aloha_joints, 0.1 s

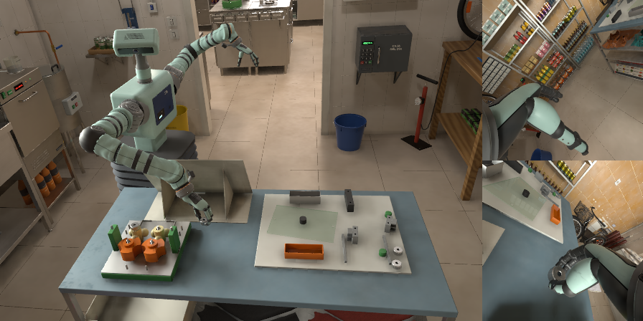R joints 63 102 -84 104 -128 42 -131, 450 -521 108, 0 0 -100, 93 -38 0, 22, tips 13 22 104, 20 57 105, 5 57 105. L joints -30 92 61 111 123 -94 46, 356 471 331, 1 0 -100, -100 0 -1, 81, tips 13 10 103, 18 -89 104, 3 -89 105. Torso joints 302. Base. Camera 948 -1480 1003, -28 80 -53, 96 28 -9
[-0.523, 1.608, 1.064, 1.940, 2.143, -1.647, 0.795, 1.00, 0.013, 0.010, 0.103, 0.018, -0.089, 0.104, 0.003, -0.089, 0.105, 1.108, 1.785, -1.465, 1.807, -2.228, 0.733, -2.278, 0.28, 0.013, 0.022, 0.104, 0.020, 0.057, 0.105, 0.005, 0.057, 0.105, 0.302, 0.000, 0.000, 0.000]

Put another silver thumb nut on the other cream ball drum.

[-0.522, 1.613, 1.056, 1.933, 2.141, -1.640, 0.790, 1.00, 0.013, 0.010, 0.103, 0.018, -0.089, 0.104, 0.003, -0.089, 0.105, 1.110, 1.779, -1.464, 1.803, -2.227, 0.739, -2.282, 0.09, 0.015, 0.033, 0.101, 0.019, 0.051, 0.104, 0.005, 0.052, 0.103, 0.302, -0.015, -0.001, 0.000]
